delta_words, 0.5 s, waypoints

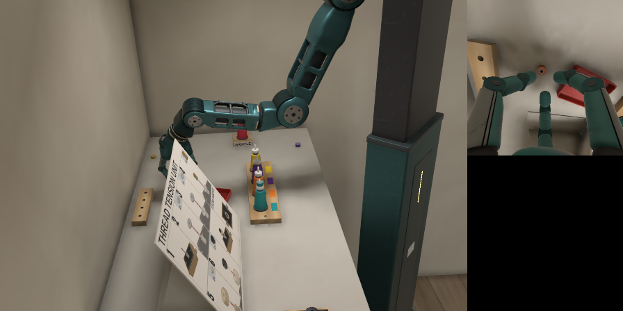R -202 767 1255, 1 100 0, 95 -1 -32, 31, tips 0 -24 153, 20 12 152, -21 12 153. Base. Camera 822, -3 48 88, 100 6 0

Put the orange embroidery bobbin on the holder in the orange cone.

R left 6 down 8 away 2 tipaway 0 close 1i500500500m500500500 B500500500
